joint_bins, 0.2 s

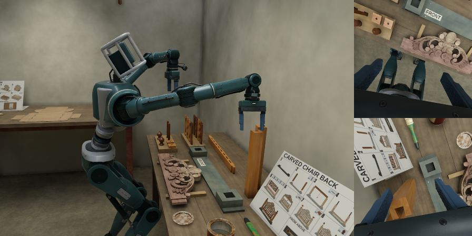R joints 113 43 -107 40 -93 105 99, 550 -516 1068, -8 -25 -97, -96 28 0, 80. L joints 130 16 -91 94 -51 97 -101, 352 9 1153, 0 0 -100, 0 -100 0, 110. Torso joints 343. Base. Camera -146 -1463 1419, 33 91 -27, 94 -33 2

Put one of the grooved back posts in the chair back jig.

128 128 128 129 128 128 129 185 128 128 128 129 128 128 128 255 128 126 109 142
